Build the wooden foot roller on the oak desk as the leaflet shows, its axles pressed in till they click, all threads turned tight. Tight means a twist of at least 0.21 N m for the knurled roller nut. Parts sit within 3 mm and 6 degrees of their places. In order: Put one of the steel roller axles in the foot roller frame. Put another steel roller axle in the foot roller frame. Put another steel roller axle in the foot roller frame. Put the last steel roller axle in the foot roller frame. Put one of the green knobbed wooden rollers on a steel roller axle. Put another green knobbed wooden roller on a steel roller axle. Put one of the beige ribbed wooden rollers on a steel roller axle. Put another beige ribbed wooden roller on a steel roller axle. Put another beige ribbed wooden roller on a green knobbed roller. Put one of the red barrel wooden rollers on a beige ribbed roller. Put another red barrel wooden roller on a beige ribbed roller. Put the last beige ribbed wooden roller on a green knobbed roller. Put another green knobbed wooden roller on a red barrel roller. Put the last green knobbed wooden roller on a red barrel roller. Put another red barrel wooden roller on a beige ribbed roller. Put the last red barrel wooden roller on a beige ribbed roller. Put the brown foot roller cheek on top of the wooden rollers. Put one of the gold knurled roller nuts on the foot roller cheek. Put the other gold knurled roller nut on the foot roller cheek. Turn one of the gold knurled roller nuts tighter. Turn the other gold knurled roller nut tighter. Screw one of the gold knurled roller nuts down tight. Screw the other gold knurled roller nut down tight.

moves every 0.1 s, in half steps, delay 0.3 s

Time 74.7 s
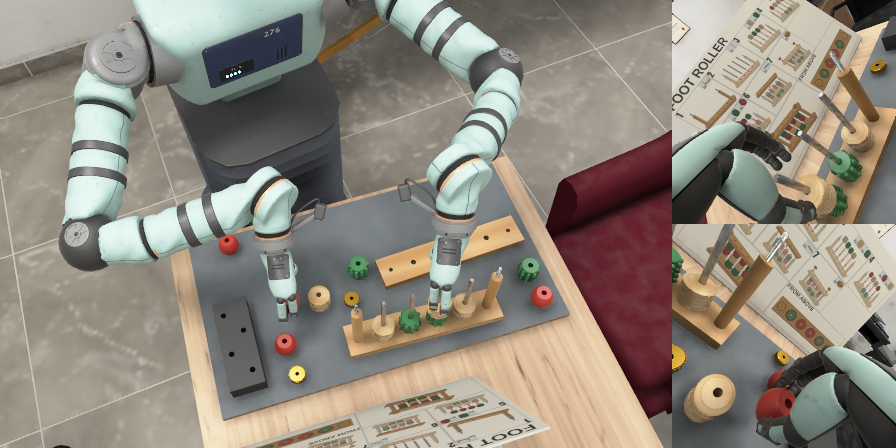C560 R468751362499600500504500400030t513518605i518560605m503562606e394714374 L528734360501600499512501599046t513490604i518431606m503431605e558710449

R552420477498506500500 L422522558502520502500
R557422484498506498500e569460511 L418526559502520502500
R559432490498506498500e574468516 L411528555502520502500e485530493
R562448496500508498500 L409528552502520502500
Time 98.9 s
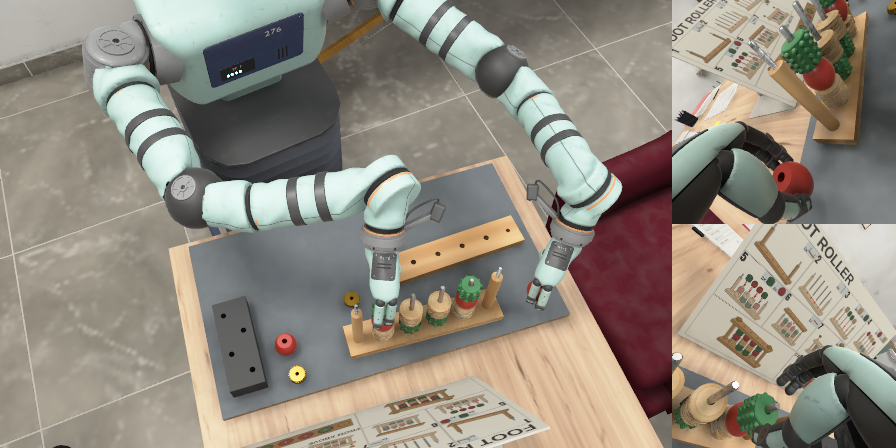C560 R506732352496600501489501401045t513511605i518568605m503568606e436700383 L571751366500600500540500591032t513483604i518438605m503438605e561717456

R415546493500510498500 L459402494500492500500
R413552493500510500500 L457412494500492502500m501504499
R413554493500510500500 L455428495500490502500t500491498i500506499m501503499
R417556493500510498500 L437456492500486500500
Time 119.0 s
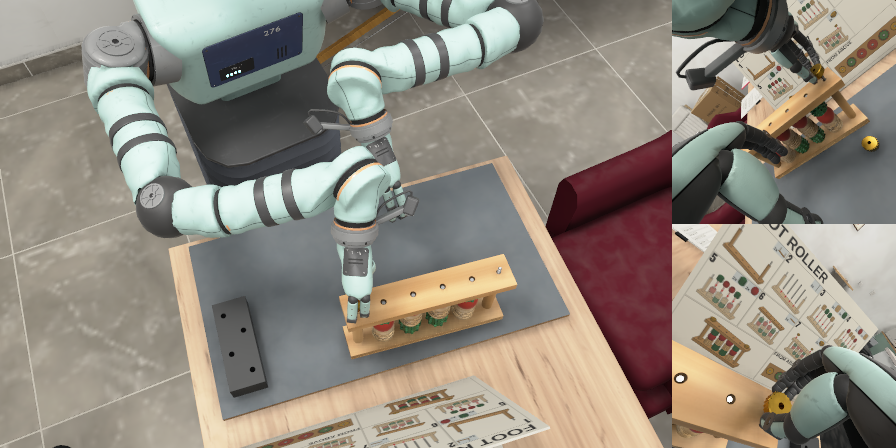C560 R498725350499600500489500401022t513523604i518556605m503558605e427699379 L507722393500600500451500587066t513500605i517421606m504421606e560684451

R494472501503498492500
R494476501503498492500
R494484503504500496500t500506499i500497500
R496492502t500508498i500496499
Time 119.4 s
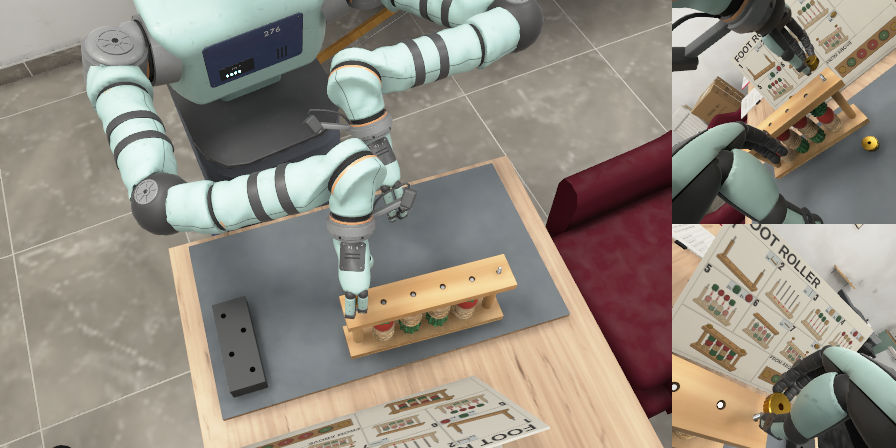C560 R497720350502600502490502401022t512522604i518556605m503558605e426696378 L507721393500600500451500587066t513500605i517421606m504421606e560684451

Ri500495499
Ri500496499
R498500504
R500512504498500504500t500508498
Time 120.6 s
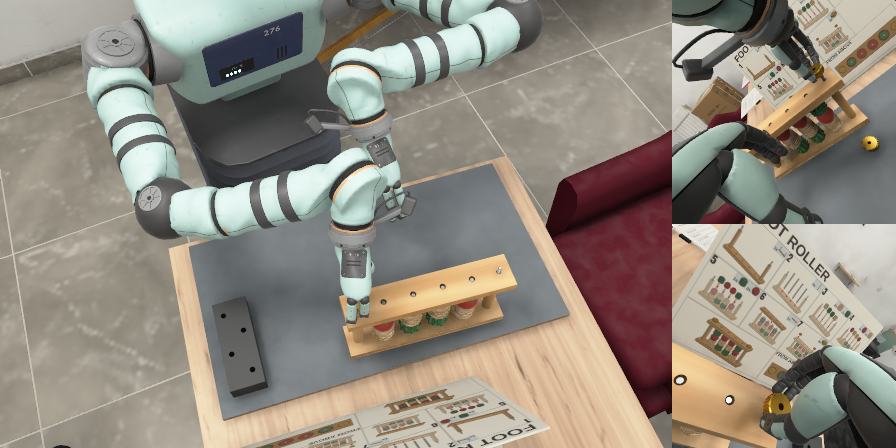C560 R498725350501600503490503401022t512522604i518555605m503558605e427699378 L507721393500600500451500587066t513500605i517421606m504421606e560684451

Rt500508498i500496499
R496500502
R496496502
R496492502
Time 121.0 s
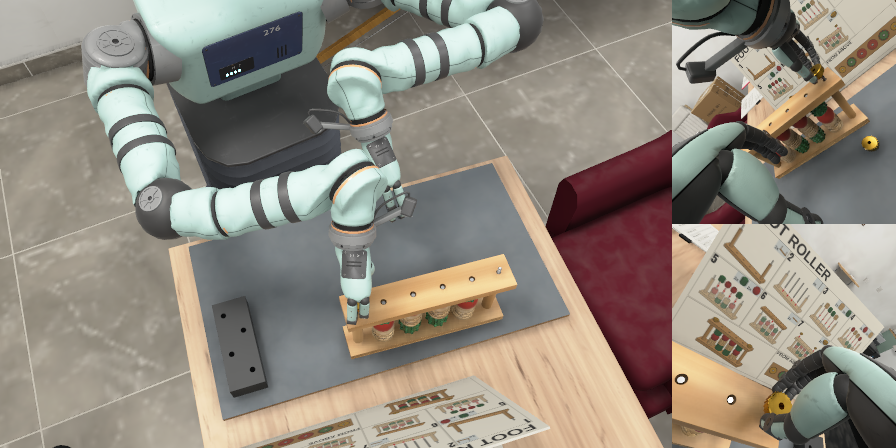C560 R498726350502600503490503401022t512522604i518556605m503558605e427700378 L507721393500600500451500587066t513500605i517421606m504421606e560684451

R496490502
R496492502t500507498i500497499
R496494502t500505499i500498500
hold
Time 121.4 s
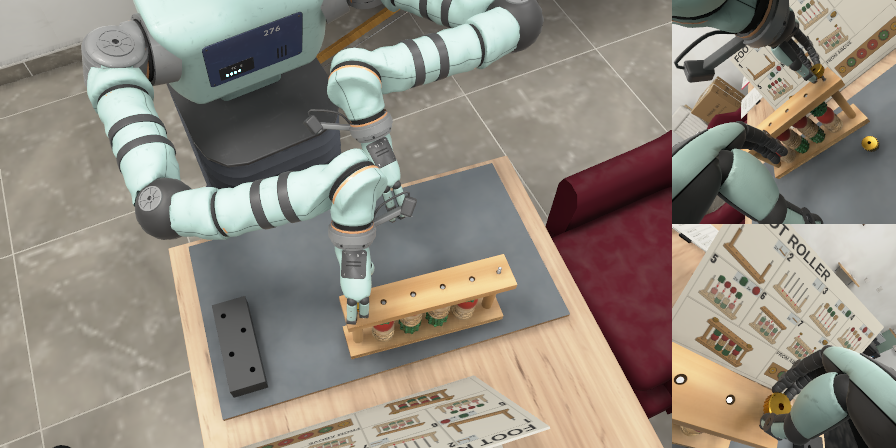C560 R498725350501600503490503401022t512522604i518555605m503558605e427700378 L507722393500600500451500587066t513500605i517421606m504421606e560684451

hold
R496496500i499498499
R494496501
hold
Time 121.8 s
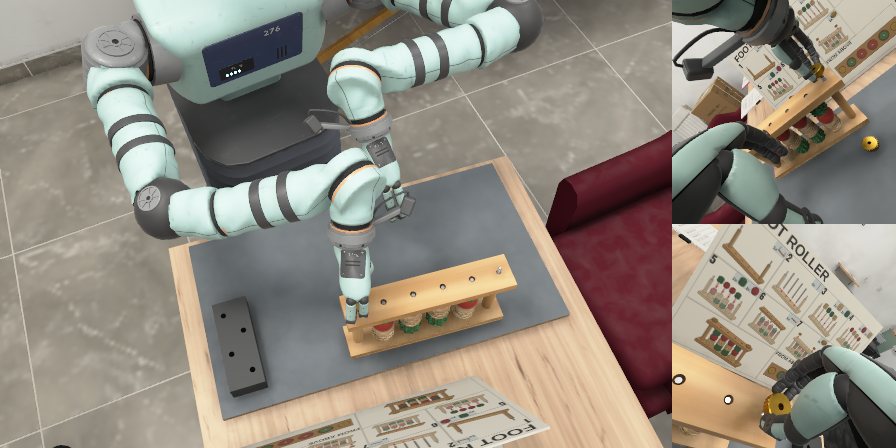C560 R497725350502600503490503401022t512522604i518556606m503558605e426699378 L507721393500600500451500587066t513500605i517421606m504421606e560684451

R496500502
R498504502
R498506502
hold
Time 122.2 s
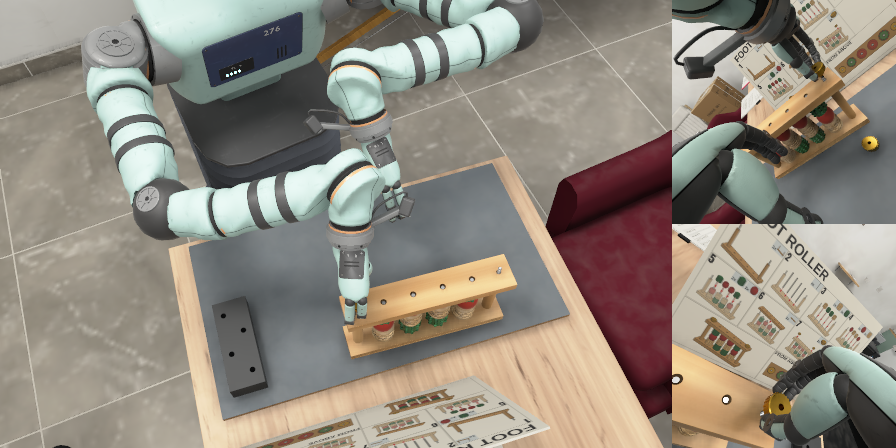C560 R497725350502600503490503401022t512522604i517556605m503558605e426699378 L507721393500600500451500587066t513500605i517421606m504421606e560684451

hold
hold
R496502502t500503500i500499500m500498500
R496506502500500498500t501500500i500499500m500499500
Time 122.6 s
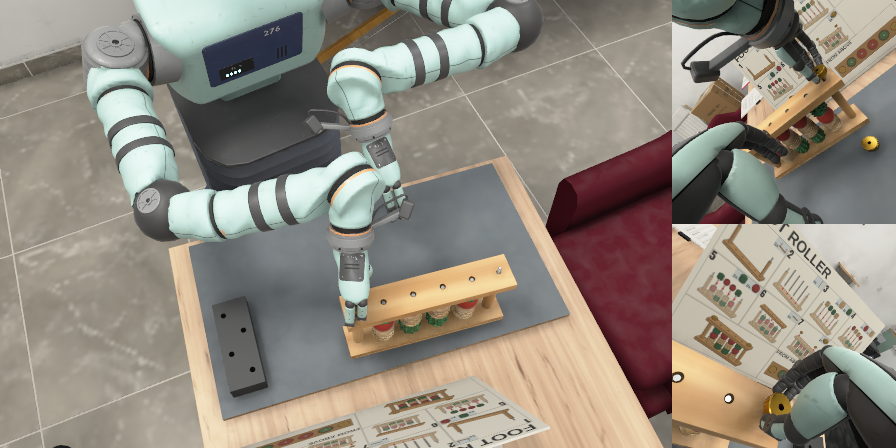C560 R497726350502600503490503401022t512522604i517556605m503558605e426700378 L507721393500600500451500587066t513500605i517421606m504421606e560684451

Rt500499500i500501500m500501500
R498498502500500498500t500499500i500502500m500502500
Rt500498500i500503500m500503500
Rt500497500i500503500m500503500
R496496502t500493500i500507500m500506500
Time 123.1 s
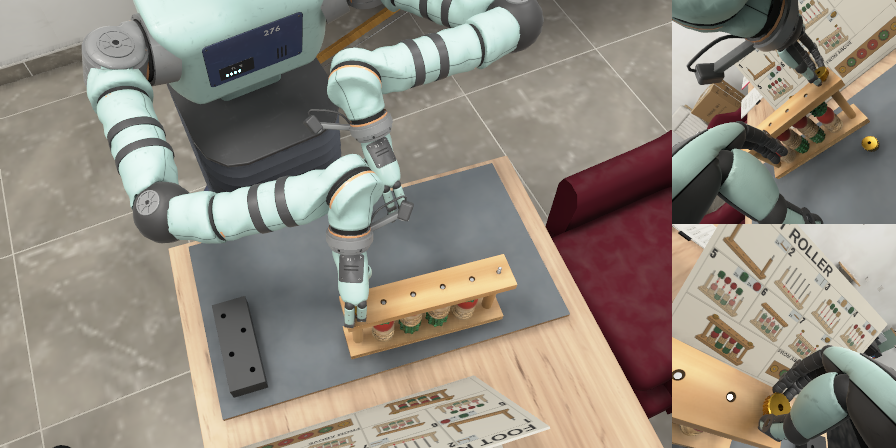C560 R497728350502600503490503401024t512520605i518556605m503558605e425701378 L507721393500600500451500587066t513500605i517421606m504421606e560684451

R496480500
R494462497i500505500 L496496500500498500500m500501500
R480464482 L486494485500494500500t500494500i500506500m500507500
R464474464498500502500 L476492464500488500500t500489500i500511500m500511500
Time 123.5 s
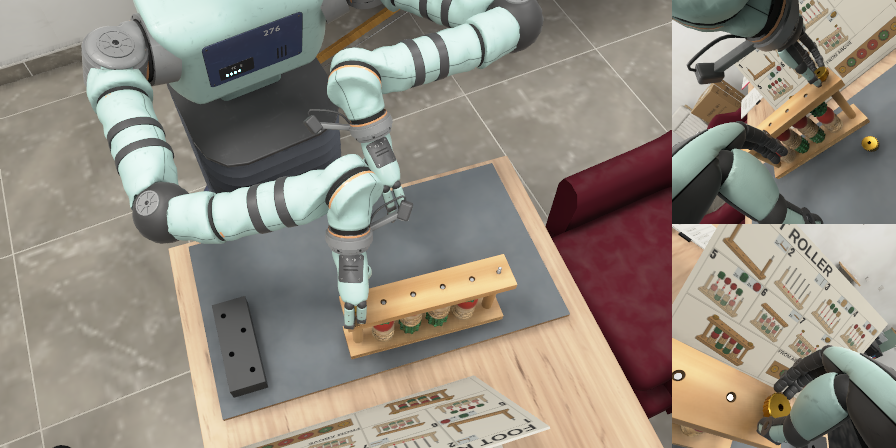C560 R497728350503600503490503401032t512517605i518561605m503563606e425701378 L507721393500600500451500587066t513500605i517421606m504421606e560684451

R448488445 L462488440500482500500t500489500i500511500m500511500e444496445
R437496432498500502500 L450484421500476500500t500499500i501500500m500501500e423492434
R432500427 L449488419498474500500t500494499i500503499m500502499e417494438
R434500428496500502500 L455494430498478500500t500498500i500503500m500503500
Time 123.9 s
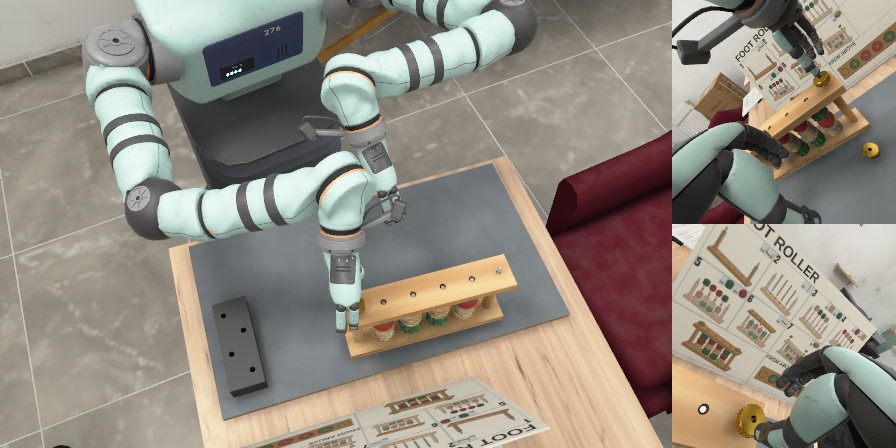C560 R493721345502600502490502401040t512513605i518565605m503566606e422698377 L505721389500600500447500585055t513495605i517427606m504427606e556683447

R448498443 L469516455498486500500t500501500i500501500m500501500
R464496462 L486548479498492500500t500497500i500503500m500503500
R482496482 L497576494t500499500i500501500m500501500
R494496497 L500596500t500498500i500502500
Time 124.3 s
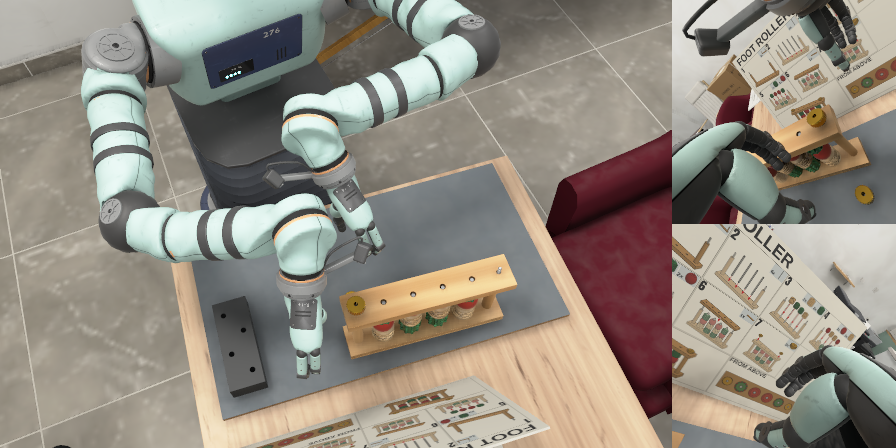C560 R479722328501600501490501400040t512513605i518565605m503566606e413700374 L495719372500600501433499574043t513488604i518433605m504432605e539680434

L500602502498500500500
R500498504 L498600504e500578500
L498582504
R500496504 L500560504
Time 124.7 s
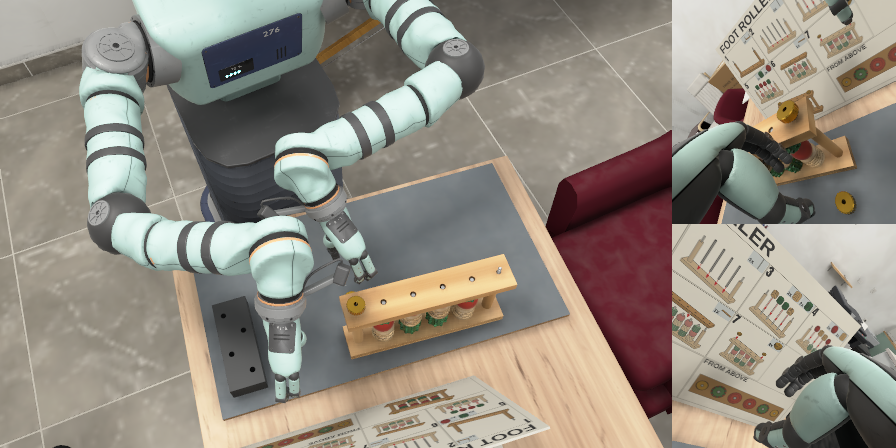C560 R474722322500600501490501400040t512513605i518565605m503566606e410700373 L493735368500600501430499571041t513487605i518434605m504434605e536690431

L500532502
hold
hold
L500496504
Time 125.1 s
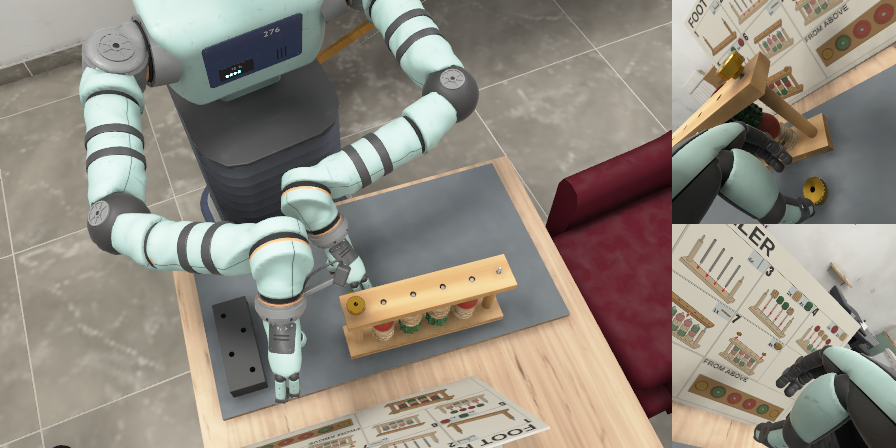C560 R474722322500600500490500400040t512513605i518565605m503566606e410700373 L492755368500600500430500571040t513487605i518435605m504434605e535703431

hold
hold
R502496504
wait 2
L502516502
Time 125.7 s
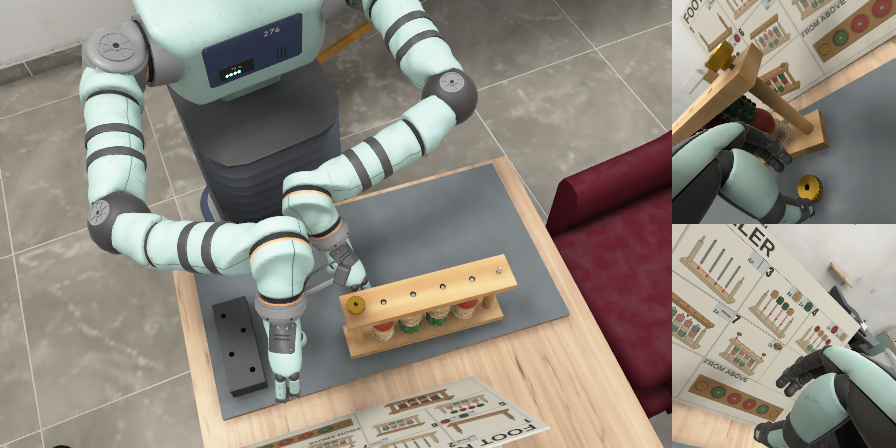C560 R474722322500600500490500400040t512513605i518565605m503566606e410700373 L492756368500600500430500571040t513487605i518435605m504434605e535704431

L502534500t500498500i500503500m500503500
L502534502t500492500i500509500m500509500
L502526502t500488500i500512500m500512500
L500514502t500489500i500506500m500508500
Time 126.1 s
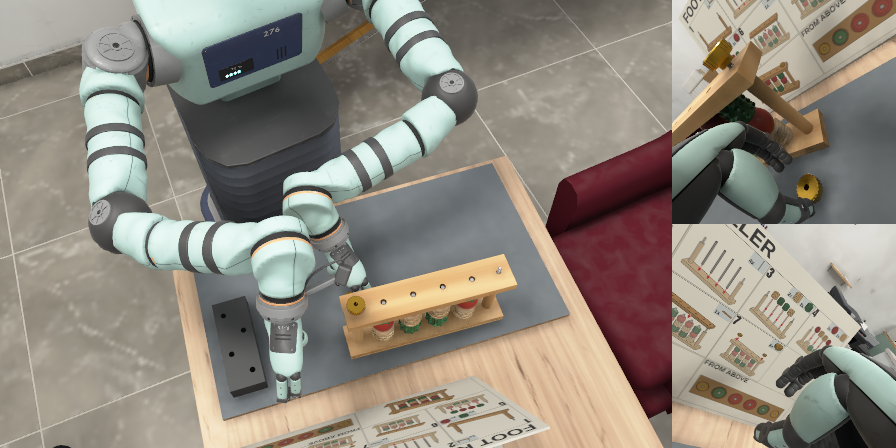C560 R474721322500600500490500400040t512513605i518565605m503566606e410700373 L493758368500600500430500571040t513487605i518435605m504434605e535705431

L500502502t500499500i500504500m500506500
L500500504t500497499i500503499m500501499
Lt500492497i500506498m500502498
Lt501488497i500506498m500502498
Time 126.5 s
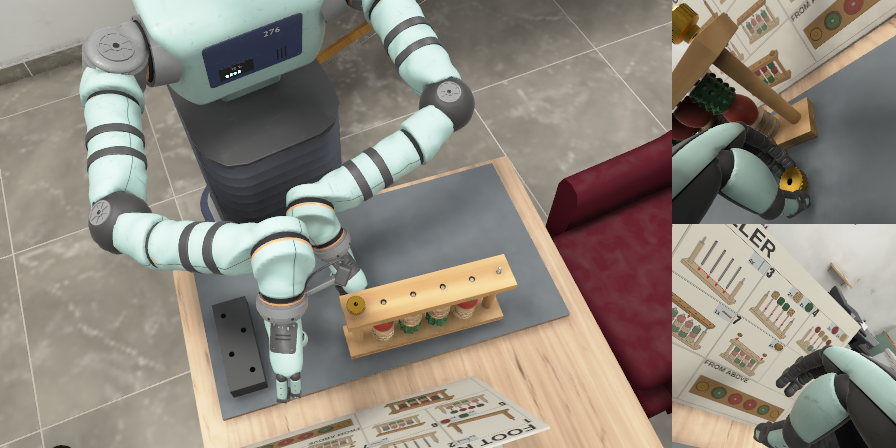C560 R474722322500600500490500400040t512513605i518565605m503566606e410700373 L493764368500600500430500571024t513480605i518444606m504443606e534709431

hold
L498494502m500504500
L498474502
L500448502m500504499
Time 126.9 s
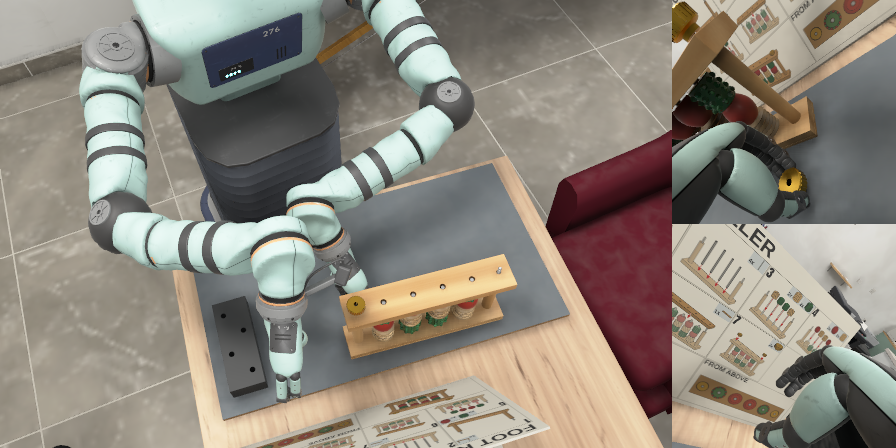C560 R474722322500600500490500400040t512513605i518565605m503566606e410700373 L493764368500600500430500571023t513480604i518445605m504444605e535709432

L502422502
L500402504
L498394504
L500394502
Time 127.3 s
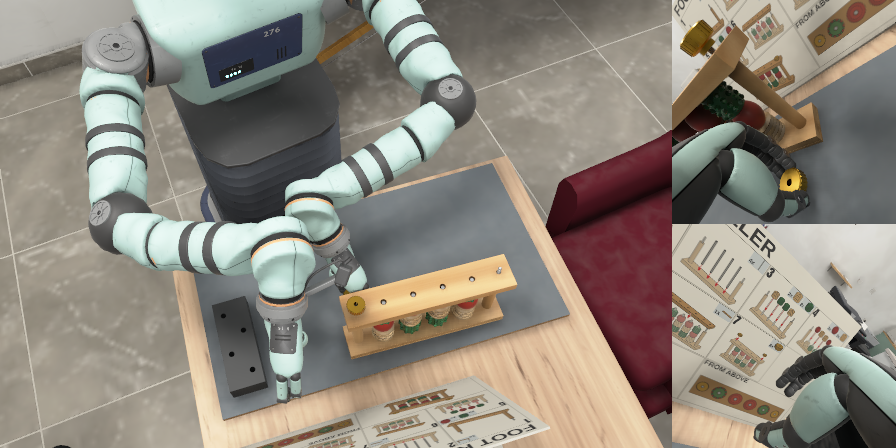C560 R474722322500600501490501400040t512513605i518565605m503566606e410700373 L493759368500600500430500571022t513479604i518445605m504444606e535706431

L502398502500502500500
L510408503500504500500
L528434501500510500500
R503496508 L552460499500518500500
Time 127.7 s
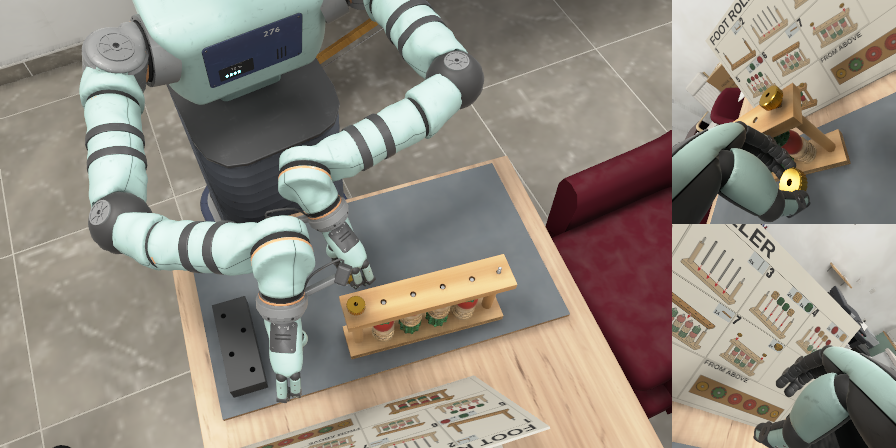C560 R474721322500600500490500400040t512513605i518565605m503566606e410700373 L493737368500600500430500571022t513479604i518445605m504444606e536692431

R516498522498494500500 L578478496500526500500
R533498543498488502500 L598486494500532500500
R547498563500482502500 L604490495500534500500
R559498580500476500500 L604490495500536498500
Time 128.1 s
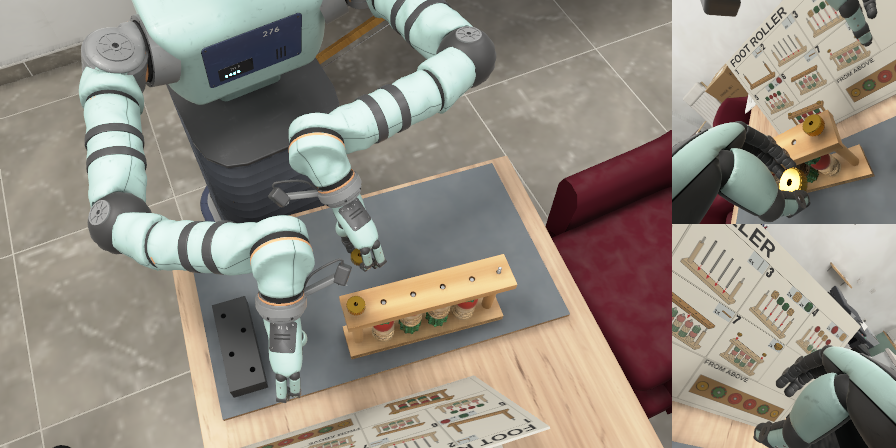C560 R474722322500600500490501400040t512513605i518565605m503566606e410700373 L499723368500600500436500577022t513479604i518445605m504444606e541686435

R563498586500474500500 L602490495498536498500
R561498582502476500500 L600488496498536498500
R549498565502480500500 L600488496500536498500
R533498547500486500500 L596490494500534500500
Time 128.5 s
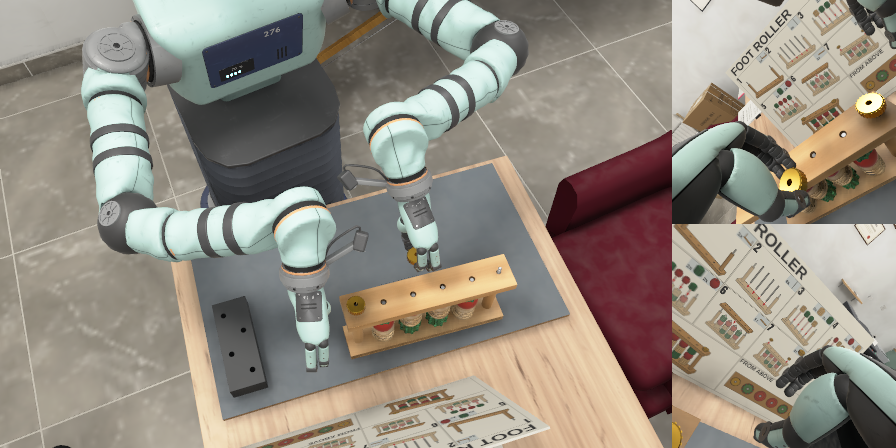C560 R484722335500600499504499400040t512513605i518565605m503566606e414702374 L522721366500600501458499591022t513479604i518445605m504444606e556693446

R515498525 L576492494500526500500
R503496508 L552494497500518498500
R496496502 L524494500500510498500
hold
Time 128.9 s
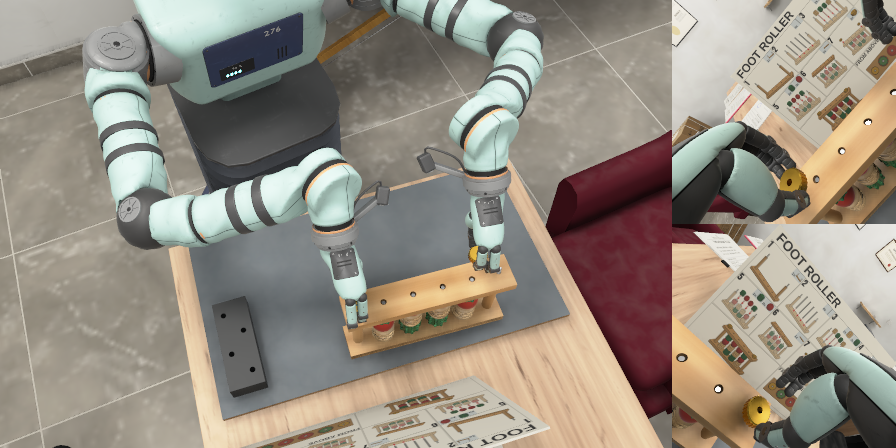C560 R496722350499600499519499402040t512513605i518565605m503566606e420702376 L544719365499600500484500599022t513479604i518445605m504444606e564698455

hold
hold
hold
hold
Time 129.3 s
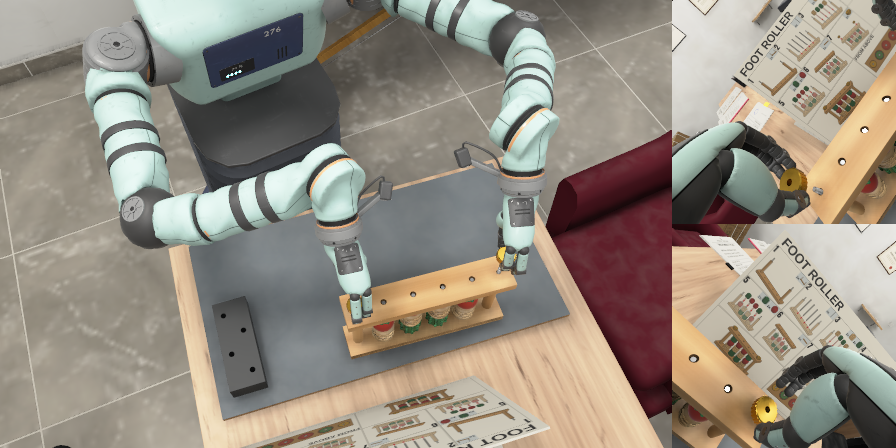C560 R496722350499600499519500402040t512513605i518565605m503566606e420702376 L552718364499600500493500600022t513479604i518445605m504444606e565698456

R496496500
hold
hold
L498496502
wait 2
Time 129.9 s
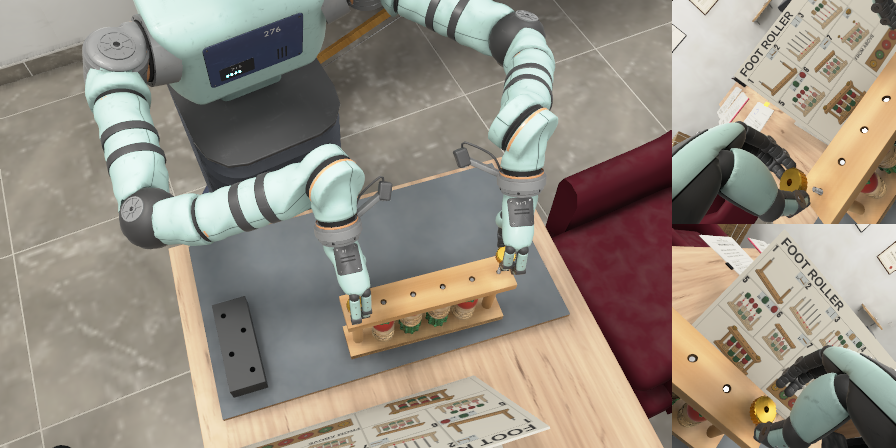C560 R496722350499600499519500402040t512513605i518565605m503566606e420702376 L552718364500600500493500600022t513479604i518445605m504444606e565698456

L494512501500500496500
L492526499499500492500
L494524499
L496518500
L498510502
L498504502
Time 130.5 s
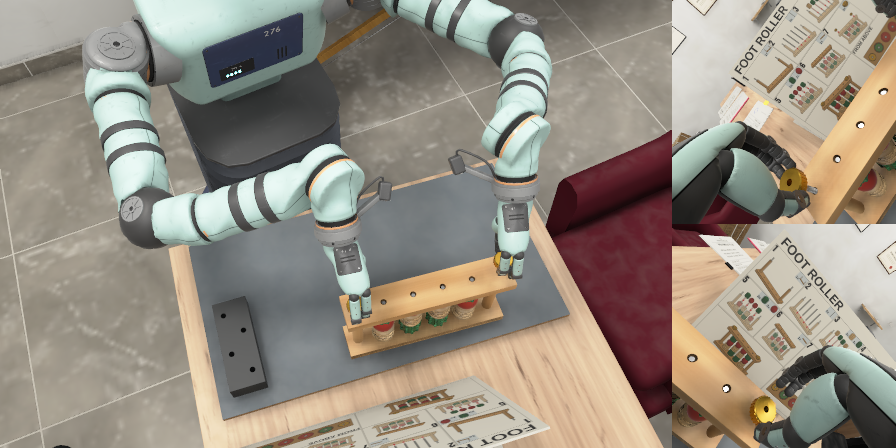C560 R496722350499600499519500402040t512513605i518565605m503566606e420702376 L551722364503600500493500600022t513479604i518445605m504444606e564700456

L496504502
L496506502
hold
hold
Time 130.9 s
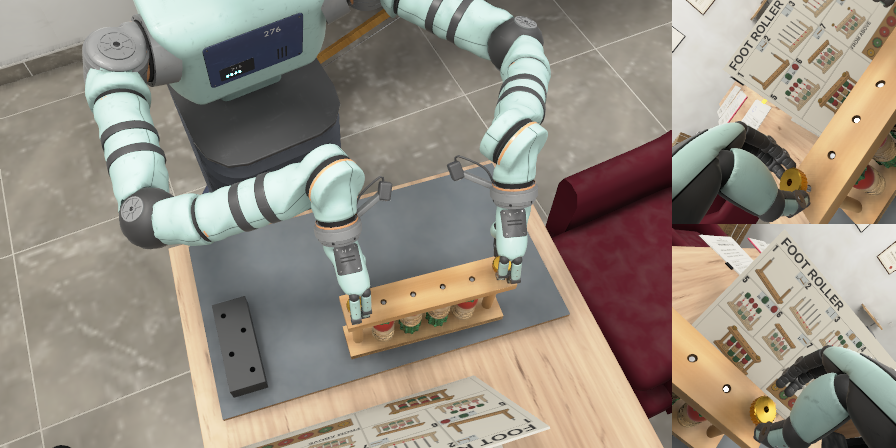C560 R496722350499600499519500402040t512513605i518565605m503566606e420702376 L551725364503600500493500600022t513479604i518445605m504444606e565702456

hold
R496498502 L498500502498500498500t501495499i500503499m500502499
L498504502t500499500i500501500m500501500
L498502502t500501500i500499500m500499500
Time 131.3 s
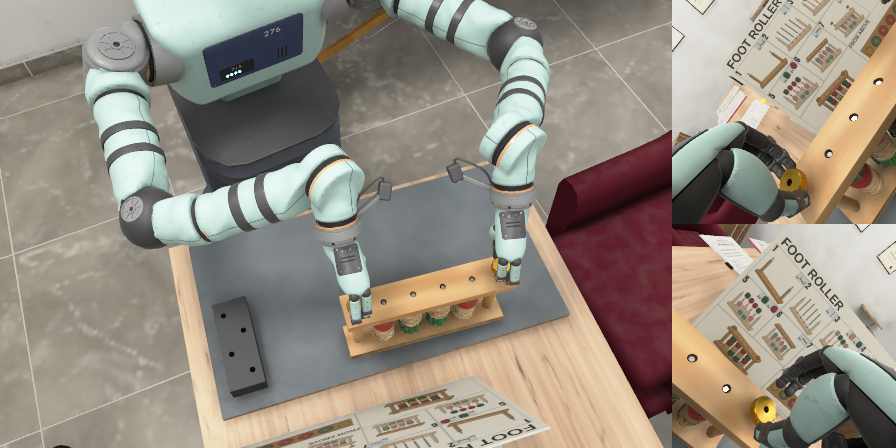C560 R496722350499600499519500402040t512513605i518565605m503566606e420702376 L551726364503600500493500600022t513479604i518445605m504444606e565703457

Lt500501500i500498500m500498500
Lt500502500i500498500m500497500
Lt500503500i500497500m500497500
Lt500507500i500492500m500492500
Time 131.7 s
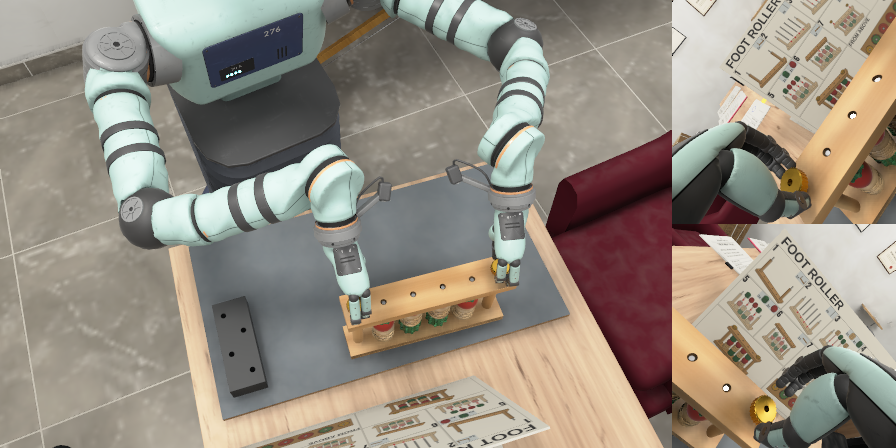C560 R496723350499600499519500402040t512513605i518565605m503566606e420702376 L551727364504600499493501600026t513481605i518443605m504443606e565703457

Lt500505500
hold
hold
R496512502500484498500 L500504504500484504500t500497500i499500500m500501500
R496528502500466498500t500503500i500497500m500497500 L503510506501470508500t500493499i499503499m500503499
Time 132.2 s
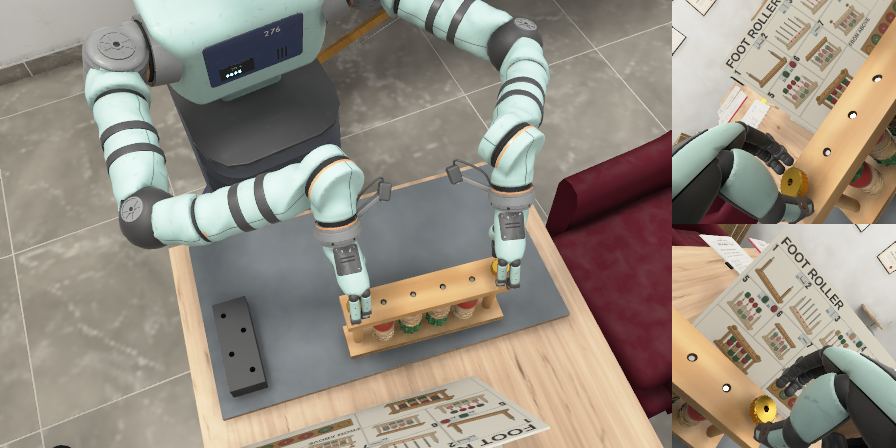C560 R496723350499600499519500402040t512513605i518565605m503566606e420702376 L551727364504600499493501600038t513487605i518437605m504436606e565703457

R496528502502462500500t501505500i500498500m500498500 L500504504500464504500t500497500i500502500m500503500
R498520502502460500500t500503500m500498500 L498498502500462502500t500496500i500502500m500502500
R498510502500440500500t500505500i500498500m500498500 L498496502500462500500t500501500
R496500502500418500500t500499500i500499500m500499500 L498496502500462498500
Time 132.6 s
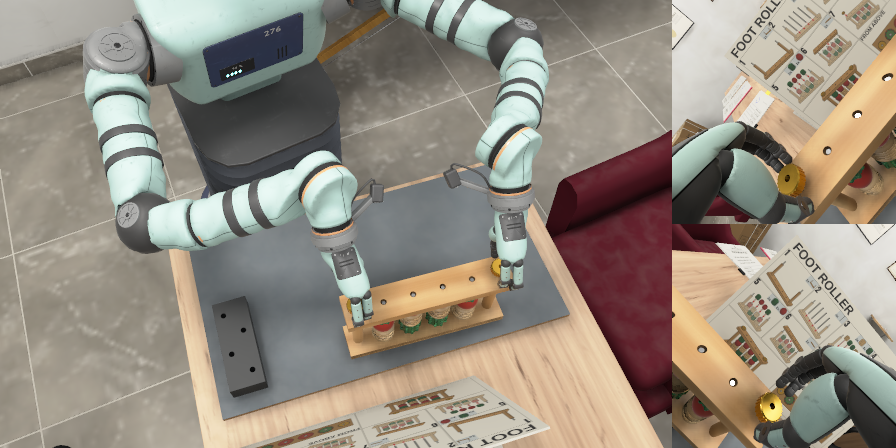C560 R496726350500600499532499405039t512513605i518565605m503565606e417706376 L552729364501600500481500598036t513484604i518436605m504435605e565704457

R496496500500408498500t500499500 L496496502500462500500
R496496500500406498500 L498496502500462500500
R498498502500406500500e513514505 L498496502500462500500
R500498502500408500500t500503500i500497500m500497500 L498496502500462500500t500498500i500502500m500503500
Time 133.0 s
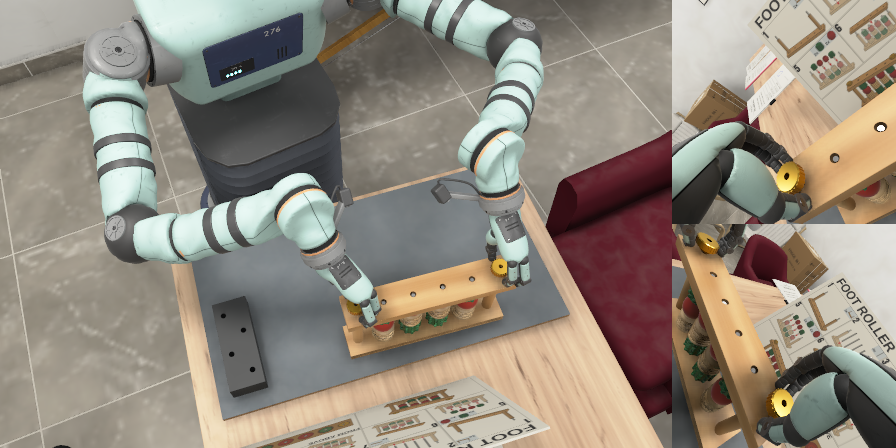C560 R496729351499600500571500429032t513518605i518562605m503563605e410712375 L552729364500600500453500588033t513483604i518438605m504437605e564701455

R498498500500406500500t500505500i500495500m500494500 L500498502500462500500t500496500i500504500m500505500
R498496502500406500500t500505500i500495500 L498496502500462500500t500496500i500504500m500505500
R498496504498406500500t500505500i500495500m500495500 L498496502500462500500t500496500i500504500m500505500
R498496504498420498500t500504499i500499499m500500499 L498496502500472498500t500496500i500504500
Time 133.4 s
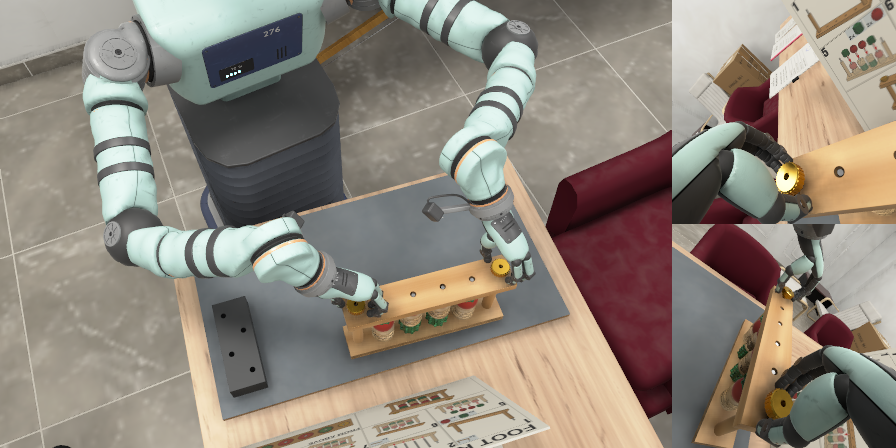C560 R496729350500600500600500493033t513517605i518562605m503562605e411715376 L552729364500600500430500571033t513483604i518438605m504438605e561699451

R500496504500494500500t500509498i500496499m500499499 L498498504500524500500t500499500i500501500m500501500
R500496502498570502500t500514496i500493498m500498498 L498498504502580500500t501494499i500503499m500502499
R498496504498602502500t501514496e432546489 L498496504500604500500t501489497i500507498m500503498
R498496504500608498500t502514496i499492498m500496499 L498494504498610500500t501488497i500509498m500504498
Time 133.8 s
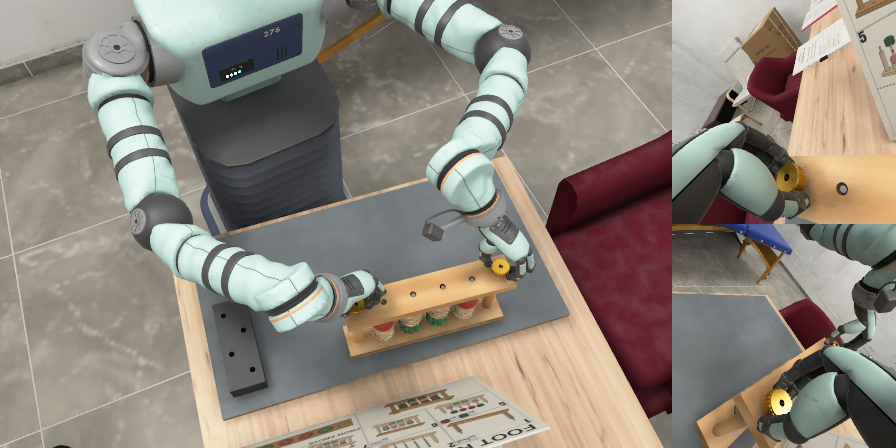C560 R496729350501600501582499558024t513520605i518557605m503557605e424707378 L552729364500600500413500550025t512480604i518442605m504443606e557697447

R498496504500608498500 L498494502498610500500t500488497i500510498m500506498
R498494504500608500500t503513497 L500494502500608500500
R498496504500608500500t504513497e508484499 L500492502500608502500
R498496502500608500500t503510498i500493499m501497500 L498494502498608502500t500491498i499506498m500503499
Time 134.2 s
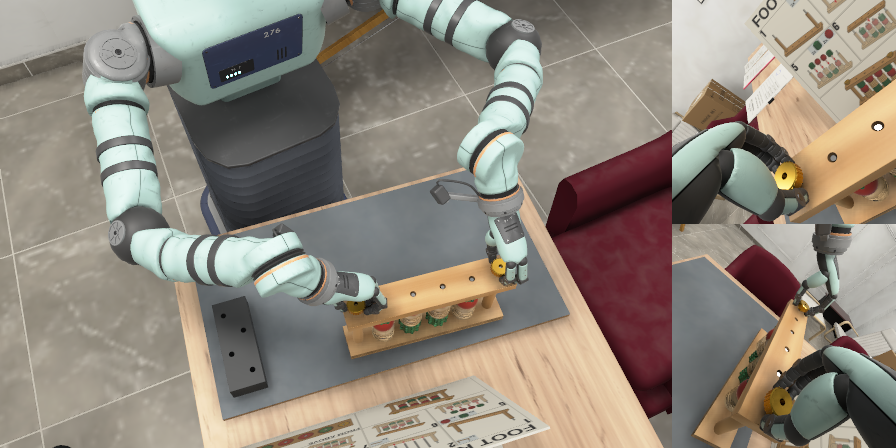C560 R496729350500600500600500495022t512521604i518557605m503556604e411714375 L552730365500600501467499594022t514477604i518442605m503444605e565703456

R498496502500608500500t501503500i500498500m500499500 L498494502498608500500t500497499i500502499m500501499
R498496502500600500500t499500500i500501500m500501500 L498492502498602498500t500501500i500499500m500499500
R498494502498562500500t499499500m500501500 L496492502498564500500i500499500m500498500
R498494502498522502500t500498500i500502500m500502500 Lt499502500i500499500m500498500
